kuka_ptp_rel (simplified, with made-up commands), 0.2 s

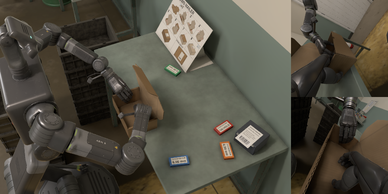R joints 56 29 -84 86 74 -41 -23, 437 -16 17, 2 0 -100, 26 97 1, 55, tips 15 13 124, 22 84 125, 5 82 125, -12 83 122, -27 86 109. L joints 48 55 -82 101 91 -21 -73, 427 153 31, 45 -12 -88, 2 99 -12, 19, tips 16 -48 122, 21 -82 126, 4 -81 125, -12 -80 122, -27 -80 109. Torso joints 374. Base. Camera 72 -1005 1415, 25 60 -76, 91 -41 -3

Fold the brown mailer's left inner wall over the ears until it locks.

R: PTP_REL {A1 0.04, A2 0.02, A3 0.01, A4 0.05, A5 -0.01, A6 -0.04, A7 0.05}
R: GRIP(56.2)
L: PTP_REL {A1 0.04, A2 0.30, A3 -0.14, A4 -0.31, A5 4.05, A6 0.45, A7 -3.74}
L: GRIP(2.2)
